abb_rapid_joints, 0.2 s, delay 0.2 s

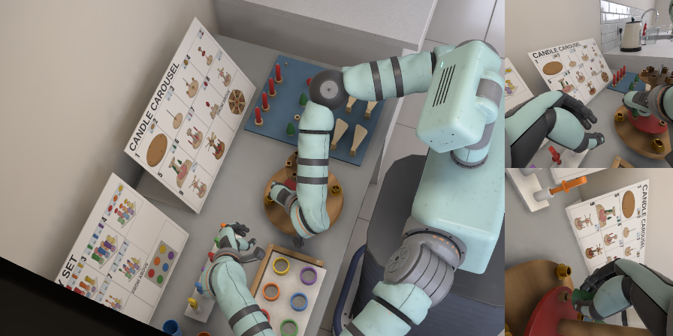R joints 97 -1 -106 85 112 -131 160, 393 25 891, -1 -54 -84, 97 -20 12, 13, tips 13 26 104, 18 52 105, 4 52 106. L joints 35 72 -36 110 125 -57 21, 424 199 991, -34 -51 -79, -84 55 1, 16, tips 13 -25 105, 18 -54 105, 3 -53 105. Torso joints 288. Base. Camera 105 699 2453, 23 -41 -89, -93 -35 -8
T_ROB_R: MoveAbsJ [96.6,-0.6,-105.7,84.9,111.9,-131.4,160.4], vmax, fine, tool0;
T_ROB_R: g_MoveTo 13.4;
T_ROB_R: Set_thumb [13.0,26.2,104.4];
T_ROB_R: Set_index [18.5,51.9,105.4];
T_ROB_R: Set_middle [3.9,52.5,105.5];
T_ROB_L: MoveAbsJ [35.2,72.5,-35.8,109.9,124.7,-56.9,21.3], vmax, fine, tool0;
T_ROB_L: g_MoveTo 16.2;
T_ROB_L: Set_thumb [12.8,-24.8,104.8];
T_ROB_L: Set_index [17.7,-53.7,105.3];
T_ROB_L: Set_middle [3.3,-53.5,105.0];
Set_torso [288.4];
Set_base [0.0,0.0,0.0];

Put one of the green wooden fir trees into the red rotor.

T_ROB_R: MoveAbsJ [95.8,-1.1,-106.1,84.0,111.1,-131.1,160.0], vmax, fine, tool0;
T_ROB_R: g_MoveTo 0.0;
T_ROB_R: Set_thumb [15.0,37.2,100.4];
T_ROB_R: Set_index [17.5,45.9,102.4];
T_ROB_R: Set_middle [3.9,45.5,102.5];
T_ROB_L: g_MoveTo 16.6;
T_ROB_L: Set_index [17.7,-53.1,105.8];
T_ROB_L: Set_middle [3.3,-53.4,104.9];
Set_base [0.1,0.0,0.0];
